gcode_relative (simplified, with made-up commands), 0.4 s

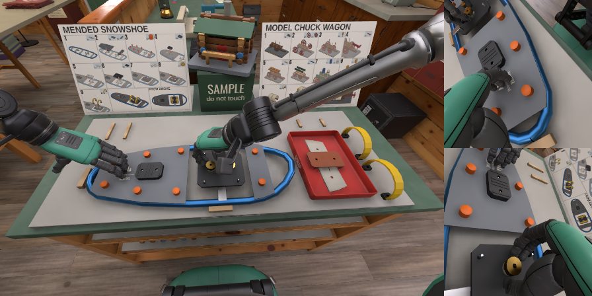R 408 5 880, 0 -1 -100, 54 84 0, 31, tips 15 24 125, 24 70 125, 7 70 125, -10 40 66, -21 40 59. L 397 321 876, 1 24 -97, 0 97 24, 96, tips 15 29 114, 21 -122 114, 4 -122 115, -13 -123 111, -29 -119 90. Base. Head -3 43. Camera 139 -6 1279, 63 -4 -78, -6 -100 1

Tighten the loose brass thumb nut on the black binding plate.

T1 G91 G1 X1.3 Y-0.5 Z1.4 A-0.2 B-0.2 C7.9 S30.8
